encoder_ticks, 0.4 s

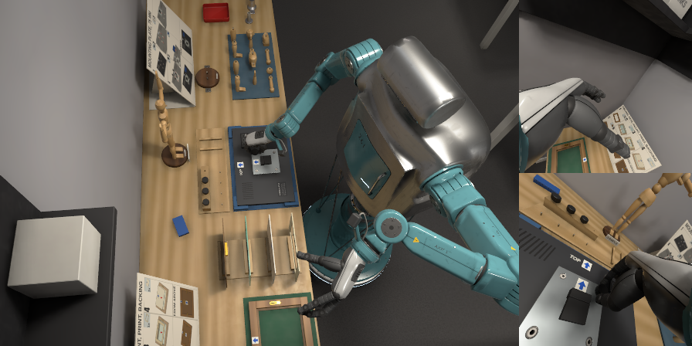R joints -7 37 -25 116 -8 -74 72, 361 -309 54, 1 0 -100, 85 -53 1, 8, tips 10 30 123, 16 63 125, 7 45 63. L joints -16 120 45 125 65 -72 156, 511 310 608, 79 -37 -49, -37 -92 11, 96, tips 15 12 123, 21 -106 124, 4 -106 125. Torso joints 392. Base. Camera 705 472 1591, -19 -40 -90, -92 38 3
1972,2463,1767,3362,1952,1208,2867,8,10,30,123,16,63,125,7,45,63,1867,3414,2564,3469,2783,1233,3821,96,15,12,123,21,-106,124,4,-106,125,392,0,0,2048

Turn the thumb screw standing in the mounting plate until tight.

1969,2464,1767,3366,1950,1207,2868,0,25,60,111,21,34,112,7,44,63,1872,3409,2564,3474,2784,1230,3820,96,15,12,123,21,-106,124,4,-106,125,392,0,0,2048
